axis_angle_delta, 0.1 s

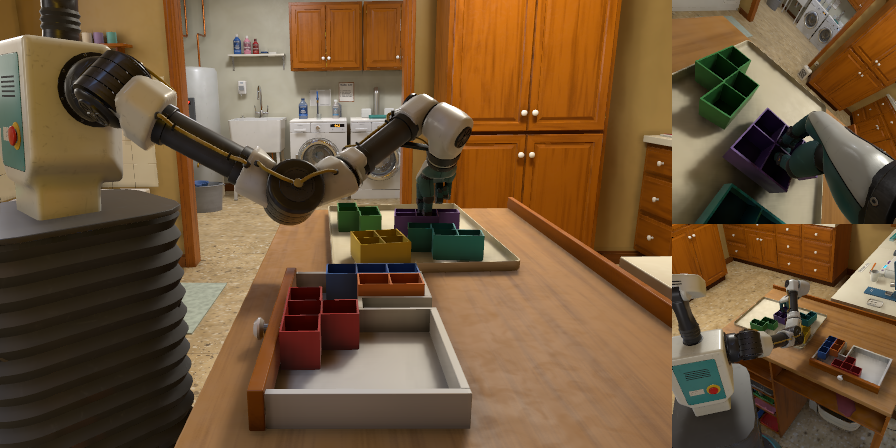R 563 -430 46, 0 0 -100, 69 73 0, 0, tips 16 42 124, 22 54 125, 8 52 125, -10 40 61, -20 38 55. Base. Camera -339 -1074 314, 68 69 -25, 71 -70 -1

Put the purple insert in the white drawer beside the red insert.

position: 0.0 0.1 2.4; thumb: 0.1 2.8 -1.4; index: -0.2 -1.4 -0.6; middle: -0.3 -1.3 -0.7; ring: 0.0 0.0 0.0; little: 0.1 0.0 0.0
base: 0.0 0.0 0.0
